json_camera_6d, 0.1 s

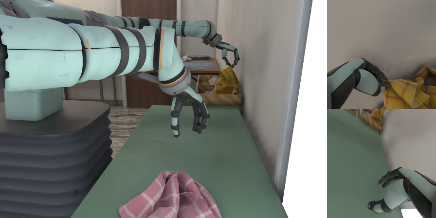R 53 47 558, -4 97 26, 80 -13 59, 46, tips 13 10 104, 18 69 105, 3 69 105. L 303 -194 1107, 18 95 26, -97 13 20, 0, tips 13 -35 102, 17 -46 104, 3 -46 103. Base. Camera 297, -1 -96 -29
{"right": {"position": [0.053, 0.047, 0.558], "rotation": [-0.599, -0.228, 0.768, 0.800, -0.128, 0.586], "gripper": 0.046, "thumb": [0.013, 0.010, 0.104], "index": [0.018, 0.069, 0.105], "middle": [0.003, 0.069, 0.105]}, "left": {"position": [0.303, -0.194, 1.107], "rotation": [-0.160, 0.285, -0.945, -0.970, 0.132, 0.204], "gripper": 0.000, "thumb": [0.013, -0.035, 0.102], "index": [0.017, -0.046, 0.104], "middle": [0.003, -0.046, 0.103]}, "base": [0.000, 0.000, 0.000]}

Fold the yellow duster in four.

{"right": {"position": [0.053, 0.047, 0.558], "rotation": [-0.599, -0.228, 0.768, 0.800, -0.129, 0.586], "gripper": 0.046, "thumb": [0.013, 0.011, 0.104], "index": [0.018, 0.068, 0.105], "middle": [0.003, 0.069, 0.105]}, "left": {"position": [0.303, -0.194, 1.106], "rotation": [-0.159, 0.286, -0.945, -0.970, 0.132, 0.204], "gripper": 0.000, "thumb": [0.014, -0.040, 0.100], "index": [0.017, -0.041, 0.102], "middle": [0.003, -0.046, 0.103]}, "base": [0.000, 0.000, 0.000]}
